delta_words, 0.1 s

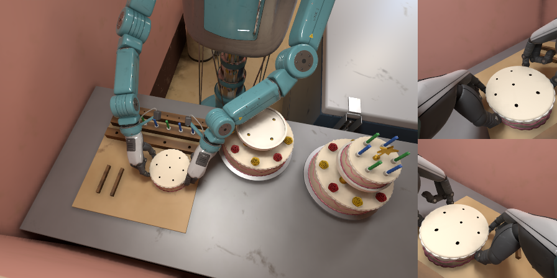R -199 794 307, 31 95 -7, -21 0 -98, 31, tips 13 16 124, 14 80 125, 6 44 67. L -70 793 278, -32 95 7, 21 0 98, 36, tips 13 -11 124, 14 -82 126, 6 -44 74. Base. Camera 842, 0 89 45, 100 0 0

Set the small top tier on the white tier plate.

R right 1 up 4 tipaway 0 close 16t502506500i501494500m500500498 L left 1 up 4 tipaway 0 close 15t502494500i501506500m500500498 B500500500
